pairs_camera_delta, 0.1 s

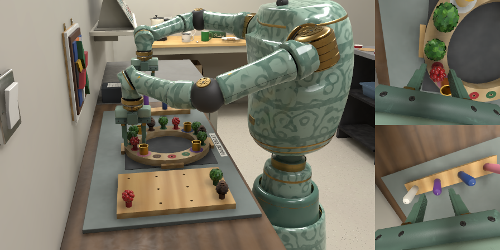R -178 -163 1578, 0 93 36, 100 -3 7, 48. L -173 56 1220, 0 93 37, 100 -2 6, 48. Base. Camera 557, 0 -93 -36

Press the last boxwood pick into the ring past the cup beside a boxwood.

R: position x=+0 y=+0 z=+0 | L: position x=+2 y=-34 z=-15 | base forward=+0 left=+0 turn_left=+0.0
